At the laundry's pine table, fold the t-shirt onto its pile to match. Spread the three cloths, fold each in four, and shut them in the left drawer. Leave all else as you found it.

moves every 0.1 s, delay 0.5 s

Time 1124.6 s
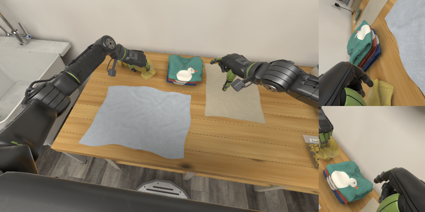C557 R558609355486593535465462586072t515488623i516606623m506543575r490540566l478539560e625567261 L477636392506592539400505503033t515486625i515421625m507457575r490460566l478461560e421588307 E508556

L501513502
L501512501
L500510500
L500508500
L499505500
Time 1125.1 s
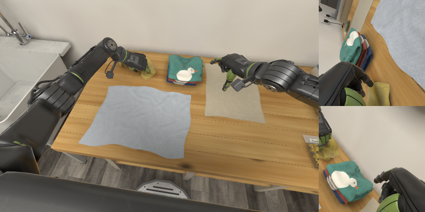C557 R558609355486593535465462586072t515488623i516606623m506543575r490540566l478539560e625567261 L478640392509588546402500520033t515486625i515421625m507457575r490460566l478461560e424589308 E508556

hold
hold
hold
hold
Lt502499500
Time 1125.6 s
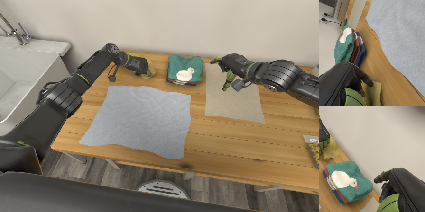C557 R558608355486593535465462586072t515488623i516606623m506543575r490540566l478539560e625567261 L479646394509588546402500519033t514486625i515421625m507457575r490460566l478461560e429590309 E508556

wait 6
Lt502500500
hold
hold
hold
Lt503500500
hold
hold
hold
hold
hold
Lt503499501
hold
hold
hold
hold
hold
Lt501495500i500505500
Lt500495499
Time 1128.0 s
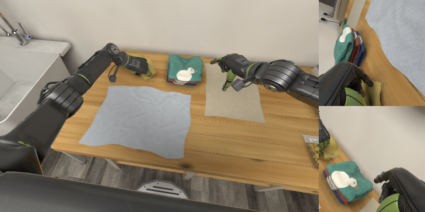C557 R558608355486593535465462586072t515488623i516606623m506543575r490540566l478539560e625567261 L479646394509588546402500519032t515486625i515420625m507457575r490460566l478461560e429590309 E508556

L500502498i500505500
Lt501495500i500505500
Lt501496500i500505500
Lt501496500i500505500
Lt501495500i500505500
Lt501495500i500505500
Lt501495500i500506500
Lt501495500i500506500
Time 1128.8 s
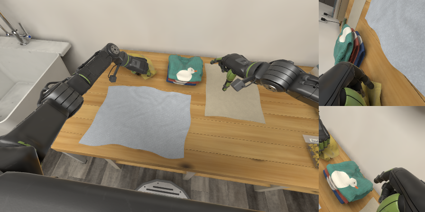C557 R558609355486593535465462586072t515488623i516606623m506543575r490540566l478539560e625567261 L479646394509588546402500519026t514482624i515426625m507457575r490460566l478461560e429590309 E508556

Lt502495500i501507500
Lt501495500i501508500
Lt501495500i501509499
Lt501495500i501509499
Lt500495500i501509499
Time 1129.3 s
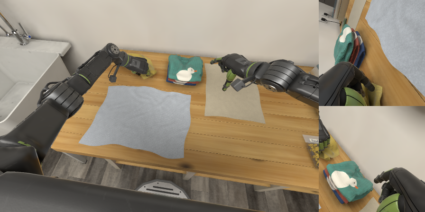C557 R558609355486593535465462586072t515488623i516606623m506543575r490540566l478539560e625567261 L479646394509588546402500519019t514478624i514432626m507457575r490460566l478461560e429590309 E508556

Lt501495500i501508500
Lt500495500i501509499
Lt500495500i501510498
Lt500494500i501510498
Lt501494500
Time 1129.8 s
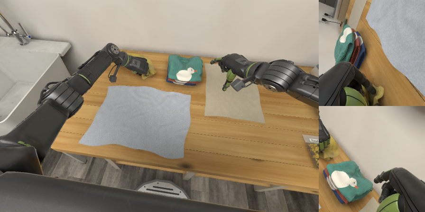C557 R558609355485593535465462586072t515488623i516606623m506543575r490540566l478539560e624567261 L479646394510588546402500519008t514471625i515439626m507457575r490460566l478461560e429590309 E508556

Lt501493500
Lt502493498i501506498m500500499
L498502499t502487495i502513495m500500497r500500498l501500498
Lt503480492i503519492r500500497
Lt503478492i504520491m500500497r500500497l501500497
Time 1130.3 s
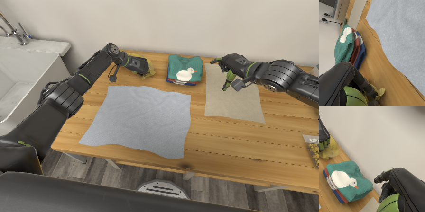C557 R558609355486593535465462586072t515488623i516606623m506543575r490540566l478539560e625567261 L479646394509588546402500519000t514464625i517449626m507457575r490460566l478461560e429590309 E508556

Lm500500497r500500497
Lm500500497r500500497l500500498
Lm500500497r500500497l500500498
Lm500500497r500500497l500500498
Lm500500497r500499497l500499498
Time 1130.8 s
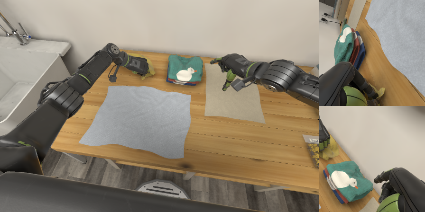C557 R558609355486593535465462586072t515488623i516606623m506543575r490540566l478539560e624567261 L479646394509588546402500519000t514464625i517450625m507457572r490460564l479461558e429590309 E508556

Lm500500497l500499498
Lm500500497r500499498l500499498
Lm500499498r500499498l500499498
Lm500499498
L499500498m500499499r500499499l500499499
